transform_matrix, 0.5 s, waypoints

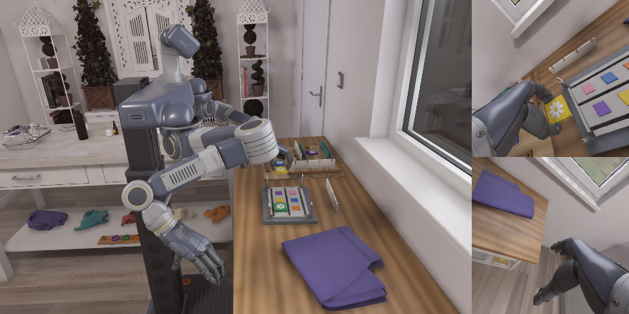R 140 -526 200, 0 0 -100, 96 -27 0, 96, tips 15 -12 123, 21 106 124, 4 106 125, -13 107 122, -28 104 102. L 435 213 112, 1 -1 -100, -100 -5 -1, 47, tips 15 -15 124, 23 -77 126, 7 -77 125, -10 -42 56, -22 -42 51. Base. Camera 266 -1129 755, -2 92 -40, 100 0 -5
right matrix: 0.267 0.964 0.001 0.140 0.964 -0.267 0.001 -0.526 0.001 0.001 -1.000 0.200; gripper: 0.096; thumb: 0.015 -0.012 0.123; index: 0.021 0.106 0.124; middle: 0.004 0.106 0.125; ring: -0.013 0.107 0.122; little: -0.028 0.104 0.102
left matrix: 0.048 -0.999 0.007 0.435 -0.999 -0.048 -0.008 0.213 0.008 -0.007 -1.000 0.112; gripper: 0.047; thumb: 0.015 -0.015 0.124; index: 0.023 -0.077 0.126; middle: 0.007 -0.077 0.125; ring: -0.010 -0.042 0.056; little: -0.022 -0.042 0.051
base: 0.000 0.000 0.000

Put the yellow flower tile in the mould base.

right matrix: 0.266 0.964 0.001 0.140 0.964 -0.266 0.002 -0.527 0.003 0.000 -1.000 0.200
left matrix: -0.044 -0.999 0.012 0.416 -0.999 0.044 -0.018 0.088 0.018 -0.013 -1.000 0.100; gripper: 0.033; thumb: 0.016 -0.031 0.121; index: 0.023 -0.068 0.124; middle: 0.006 -0.069 0.123; ring: -0.010 -0.042 0.057; little: -0.021 -0.041 0.052
